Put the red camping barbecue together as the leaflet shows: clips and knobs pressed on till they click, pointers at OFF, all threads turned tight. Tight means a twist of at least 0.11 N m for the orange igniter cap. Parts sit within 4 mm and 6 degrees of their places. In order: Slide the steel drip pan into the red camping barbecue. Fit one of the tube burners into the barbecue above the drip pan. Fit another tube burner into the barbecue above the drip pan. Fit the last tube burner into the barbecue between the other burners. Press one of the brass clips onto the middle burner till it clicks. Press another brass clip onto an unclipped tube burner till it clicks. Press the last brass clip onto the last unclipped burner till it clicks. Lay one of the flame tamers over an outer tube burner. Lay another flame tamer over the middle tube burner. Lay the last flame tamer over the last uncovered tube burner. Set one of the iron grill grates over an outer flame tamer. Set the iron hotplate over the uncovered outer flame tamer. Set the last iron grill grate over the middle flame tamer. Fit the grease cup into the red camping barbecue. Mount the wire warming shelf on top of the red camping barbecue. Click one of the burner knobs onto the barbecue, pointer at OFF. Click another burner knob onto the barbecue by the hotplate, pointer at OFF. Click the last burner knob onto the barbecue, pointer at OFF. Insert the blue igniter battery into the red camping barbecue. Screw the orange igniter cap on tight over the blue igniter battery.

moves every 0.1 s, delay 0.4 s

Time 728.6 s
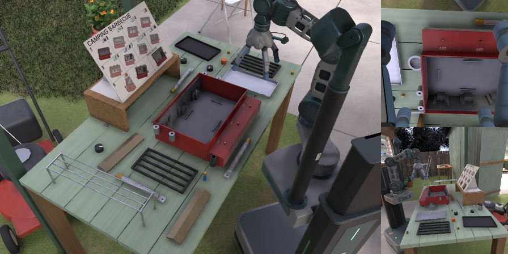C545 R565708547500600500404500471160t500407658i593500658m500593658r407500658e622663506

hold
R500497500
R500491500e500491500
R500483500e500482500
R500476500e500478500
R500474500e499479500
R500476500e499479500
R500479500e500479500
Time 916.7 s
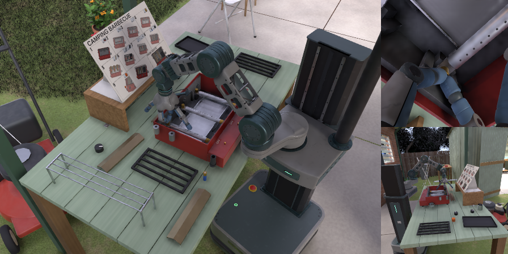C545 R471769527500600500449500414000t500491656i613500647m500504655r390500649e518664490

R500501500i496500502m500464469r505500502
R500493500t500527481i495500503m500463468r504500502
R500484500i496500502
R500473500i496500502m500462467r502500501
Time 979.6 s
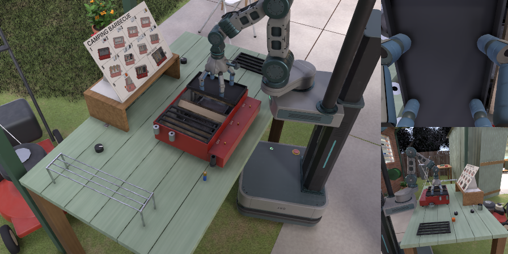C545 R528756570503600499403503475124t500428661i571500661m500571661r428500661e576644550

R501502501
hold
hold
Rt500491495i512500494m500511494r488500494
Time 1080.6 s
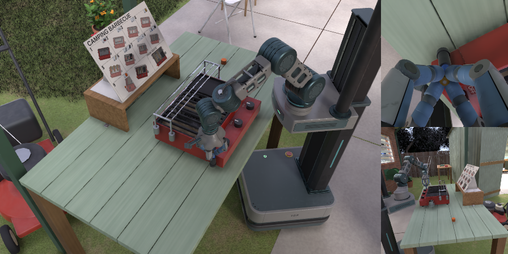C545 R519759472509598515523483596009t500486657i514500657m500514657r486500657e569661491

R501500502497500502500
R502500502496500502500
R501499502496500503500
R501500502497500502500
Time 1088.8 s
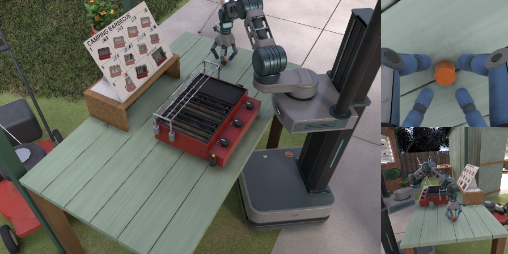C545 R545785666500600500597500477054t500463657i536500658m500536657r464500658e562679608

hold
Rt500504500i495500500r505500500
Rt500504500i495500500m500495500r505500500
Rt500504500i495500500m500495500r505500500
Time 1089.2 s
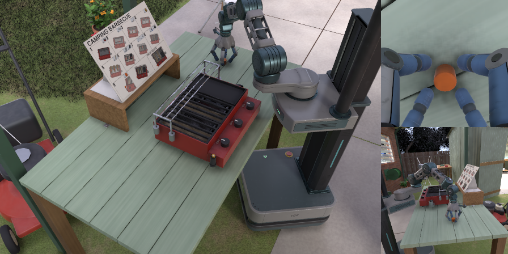C545 R544786666500600500597500477050t500465657i535500658m500534657r465500658e562680609

Rt500504500i495500500m500495500r505500500
Rt500504500i495500500m500495500r505500500
Rt500504500i495500500m500495500r505500500
Rt500504500i495500500m500495500r505500500
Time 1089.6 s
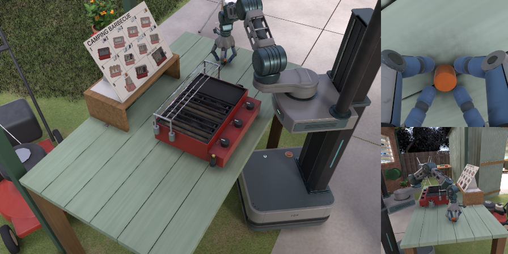C545 R544786666500600500597500477041t500469657i530500658m500529657r470500658e562680609

Rt500504500i495500500m500495500r505500500
Rt500504500i499500500m500500499r501500500
Rt500502499i495500498m500496498r505500498
Rt500506497i487500494m500488495r513500494
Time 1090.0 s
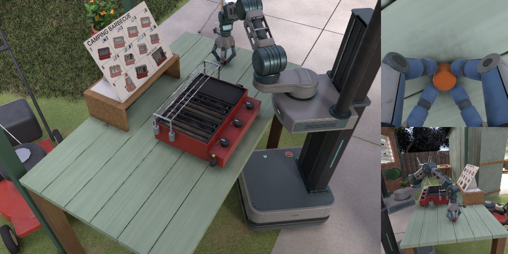C545 R545786666500600500597500477030t500475657i524500658m500524658r476500658e562680609

Rt500511494i479500489m500479490r521500489
Rt500513494i477500488m500478489r523500488
hold
hold
R501487500500499501500
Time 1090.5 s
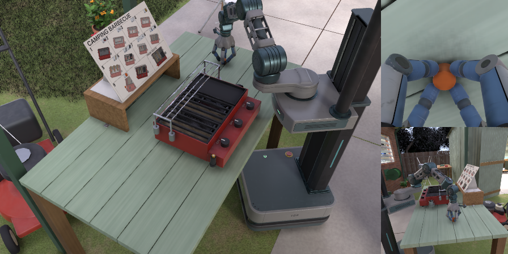C545 R544786666500600500597500477027t500476657i523500658m500523657r477500658e562680609

R502474498500495501500
R507463488500485500500
R511459477500474499500
R512460468500468500500
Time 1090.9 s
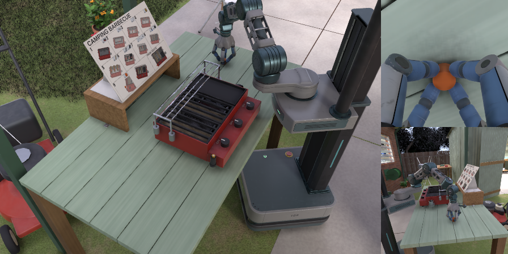C545 R545785666500600500597500477026t500477656i522500657m500522657r478500657e562678608

R512463461500467500500
R509468455499466499500
R506472451499464499500
R504476450499464499500
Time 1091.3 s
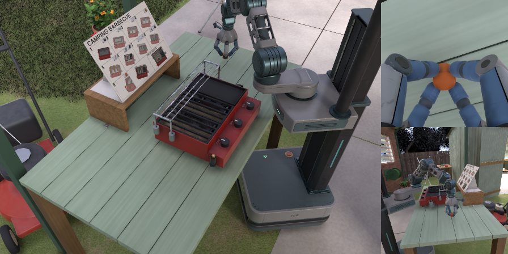C545 R548769659500600501600500503026t500477656i522500657m500522657r478500657e566666597

R502479450499464499500
R500483449499464500500
R498486449499463500500
R497488450499463499500
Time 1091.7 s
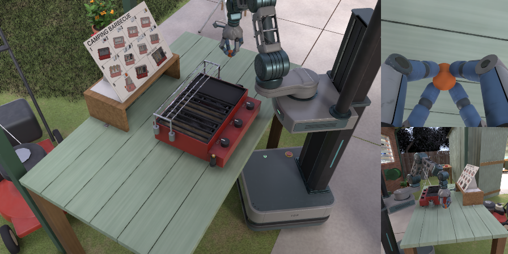C545 R552756640499600501586500552026t500477656i522500657m500522657r478500657e571655577

R496490450500464499500
R495492451500464499500
R494493451499464500500
R493494452499464499500
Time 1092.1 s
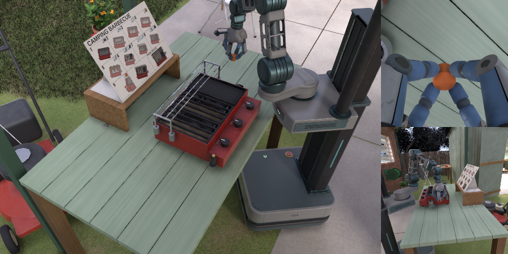C545 R552749619499600501547500588026t500477656i522500657m500522657r478500657e575648558

R492495452499464499500
R492496452499464500500
R491497453499465500500
R491497453500465500500
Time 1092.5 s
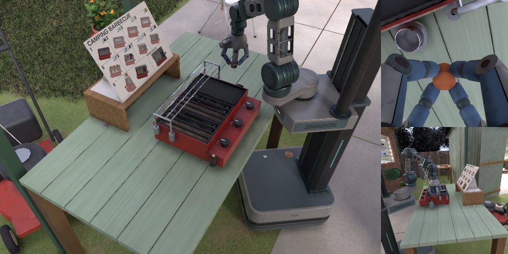C545 R550746598499600501496499600026t500477656i522500657m500522657r478500657e581645541

R490498453500464500500
R489499453499464500500
R489499453499464499500
R488499453500464500500
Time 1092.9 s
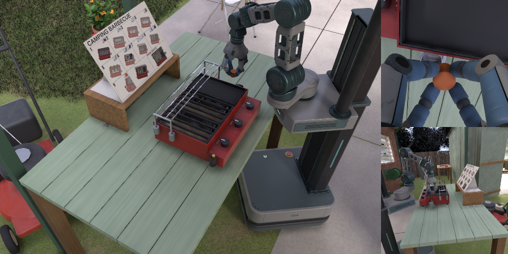C545 R547744578500600500446499584026t500477656i522500657m500522657r478500657e589643528

R488500452500465500500
R488501452499465500500
R487501452499464500500
R487501451499464500500
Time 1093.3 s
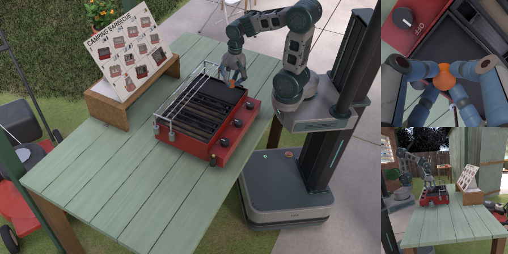C545 R543744557500600501410500544026t500477656i522500657m500522657r478500657e596643521

R486502451500465500500e497503491
R485502451500465500500
R486502449499464500500
R483503449499464500500
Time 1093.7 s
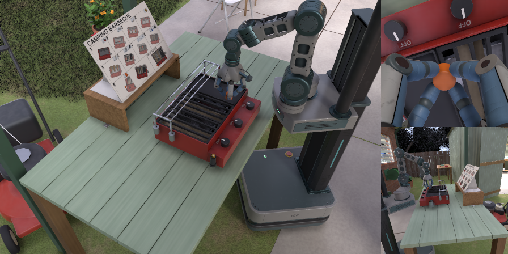C545 R538744536500600500400500492026t500477656i522500657m500522657r478500657e598643518

R483503448499465500500
R484503447499465501500
R483504447499466501500
R482505448499467501500
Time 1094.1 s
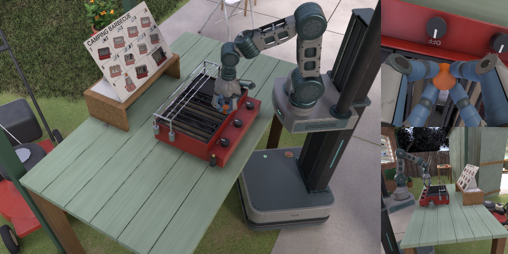C545 R531745512501600500422501437026t500477656i522500657m500522657r478500657e594645514

R482507449500468500500
R484511456500470500500t500511495i478501489r522501489
R487516466499474500500i478501489r522501489
R493519481499483501500i478501489r522501489
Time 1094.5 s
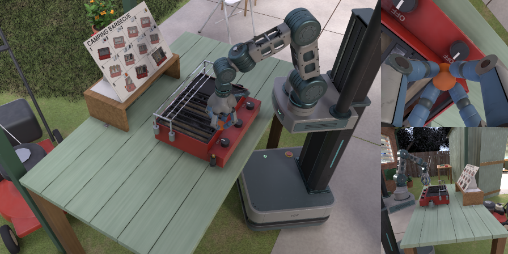C545 R526746492500600500457500410026t500477656i522500657m500522657r478500657e586648507

R497519494499493501500i478501489r522501489
R500512500499498501500i478501489r522501489
Ri478501489r522501489
R500500501i478501489r522501489
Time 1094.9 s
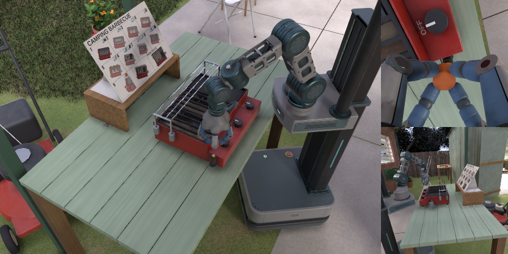C545 R520753474501600501499501400026t500477656i522500657m500522657r478500657e577653500

Ri478501489r522501489
Ri478501489r522501489
Ri478502489r522502489
R500502500501500499500i478502488r522502488
